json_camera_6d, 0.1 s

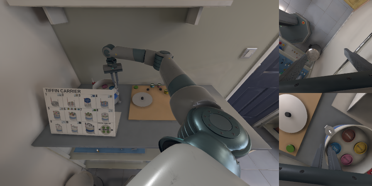R -191 -72 760, -1 75 66, -95 19 -23, 15. L -497 446 -99, 0 75 66, -71 46 -53, 128. Base. Head -45 41. Camera 1463, 0 -75 -66
{"right": {"position": [-0.191, -0.072, 0.760], "rotation": [0.300, 0.631, -0.715, -0.954, 0.194, -0.229], "gripper": 0.015}, "left": {"position": [-0.497, 0.446, -0.099], "rotation": [0.702, 0.471, -0.534, -0.712, 0.465, -0.527], "gripper": 0.128}, "base": [0.000, 0.000, 0.000], "head": [-0.778, 0.722]}

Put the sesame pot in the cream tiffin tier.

{"right": {"position": [-0.185, -0.101, 0.736], "rotation": [0.283, 0.634, -0.720, -0.959, 0.184, -0.215], "gripper": 0.015}, "left": {"position": [-0.497, 0.446, -0.099], "rotation": [0.702, 0.472, -0.533, -0.712, 0.464, -0.527], "gripper": 0.128}, "base": [0.000, 0.000, 0.000], "head": [-0.777, 0.722]}
